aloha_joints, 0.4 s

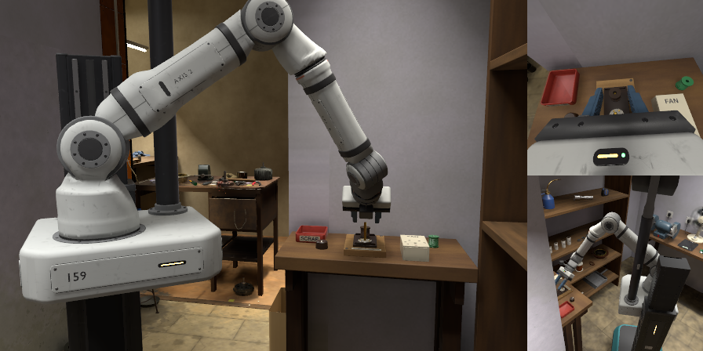R joints -81 48 101 87 43 42, 7 640 79, -62 45 -64, 58 81 0, 44. Torso joints 513. Base. Camera 916 -9 323, -92 37 -12, 37 93 -1
[-1.412, 0.846, 1.756, 1.520, 0.759, 0.734, 0.40, 0.513, 0.000, 0.000, 0.000]

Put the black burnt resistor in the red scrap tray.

[-1.438, 0.916, 1.721, 1.578, 0.746, 0.685, 0.04, 0.513, 0.000, 0.000, 0.000]
